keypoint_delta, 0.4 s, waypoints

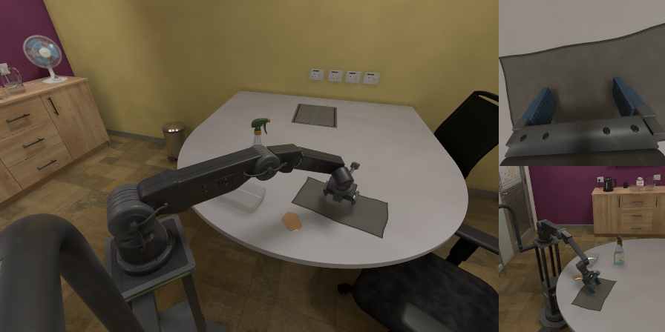R 363 615 685, 29 83 47, 85 0 -53, 94. Camera 654, 0 57 82, 100 0 0

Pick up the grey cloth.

R500505499503500500501499496
